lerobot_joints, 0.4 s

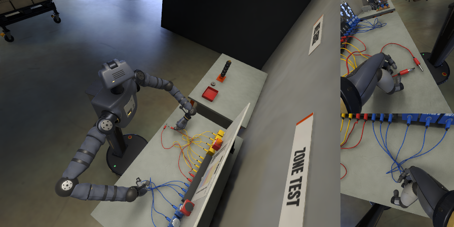R joints 58 93 -83 109 106 -55 47, 355 -373 142, -38 67 -64, 68 -27 -68, 13, tips 17 27 106, 17 67 108, 6 43 74, -10 40 66, -21 39 60. L joints 48 38 -65 71 104 -85 -66, 446 187 41, -41 4 -91, 10 99 0, 13, tips 17 -27 106, 17 -67 108, 6 -43 74, -10 -40 66, -22 -39 59. Torso joints 813. Base. Camera 490 -572 1311, -9 57 -82, 95 30 11
{"right_j1.pos": 57.7, "right_j2.pos": 92.6, "right_j3.pos": -83.0, "right_j4.pos": 109.3, "right_j5.pos": 105.6, "right_j6.pos": -54.6, "right_j7.pos": 46.8, "right_grip.pos": 14, "right_thumb_x.pos": 16.9, "right_thumb_y.pos": 26.7, "right_thumb_z.pos": 106.1, "right_index_x.pos": 17.2, "right_index_y.pos": 67.2, "right_index_z.pos": 107.7, "right_middle_x.pos": 6.4, "right_middle_y.pos": 43.2, "right_middle_z.pos": 74.0, "right_ring_x.pos": -9.6, "right_ring_y.pos": 40.0, "right_ring_z.pos": 66.3, "right_little_x.pos": -21.3, "right_little_y.pos": 38.6, "right_little_z.pos": 59.9, "left_j1.pos": 48.3, "left_j2.pos": 37.8, "left_j3.pos": -64.6, "left_j4.pos": 71.0, "left_j5.pos": 103.8, "left_j6.pos": -84.6, "left_j7.pos": -65.8, "left_grip.pos": 14, "left_thumb_x.pos": 17.1, "left_thumb_y.pos": -26.9, "left_thumb_z.pos": 106.2, "left_index_x.pos": 17.3, "left_index_y.pos": -67.2, "left_index_z.pos": 107.9, "left_middle_x.pos": 6.4, "left_middle_y.pos": -43.2, "left_middle_z.pos": 74.5, "left_ring_x.pos": -10.0, "left_ring_y.pos": -40.1, "left_ring_z.pos": 66.4, "left_little_x.pos": -21.6, "left_little_y.pos": -38.7, "left_little_z.pos": 59.3, "t1.pos": 813.2, "forward.pos": 0.0, "left.pos": 0.0, "turn_left.pos": 0.0}

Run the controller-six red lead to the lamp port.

{"right_j1.pos": 57.7, "right_j2.pos": 92.6, "right_j3.pos": -83.0, "right_j4.pos": 109.3, "right_j5.pos": 105.6, "right_j6.pos": -54.6, "right_j7.pos": 46.8, "right_grip.pos": 14, "right_thumb_x.pos": 16.9, "right_thumb_y.pos": 26.8, "right_thumb_z.pos": 106.0, "right_index_x.pos": 17.1, "right_index_y.pos": 67.1, "right_index_z.pos": 107.6, "right_middle_x.pos": 6.3, "right_middle_y.pos": 43.2, "right_middle_z.pos": 74.2, "right_ring_x.pos": -9.7, "right_ring_y.pos": 40.0, "right_ring_z.pos": 65.6, "right_little_x.pos": -21.1, "right_little_y.pos": 38.6, "right_little_z.pos": 60.0, "left_j1.pos": 46.9, "left_j2.pos": 37.7, "left_j3.pos": -64.9, "left_j4.pos": 71.9, "left_j5.pos": 102.9, "left_j6.pos": -83.1, "left_j7.pos": -65.8, "left_grip.pos": 14, "left_thumb_x.pos": 17.0, "left_thumb_y.pos": -26.7, "left_thumb_z.pos": 106.5, "left_index_x.pos": 16.9, "left_index_y.pos": -66.4, "left_index_z.pos": 107.7, "left_middle_x.pos": 6.4, "left_middle_y.pos": -43.3, "left_middle_z.pos": 74.1, "left_ring_x.pos": -10.0, "left_ring_y.pos": -40.1, "left_ring_z.pos": 66.6, "left_little_x.pos": -21.0, "left_little_y.pos": -38.8, "left_little_z.pos": 59.0, "t1.pos": 813.1, "forward.pos": 0.0, "left.pos": 0.0, "turn_left.pos": 0.0}
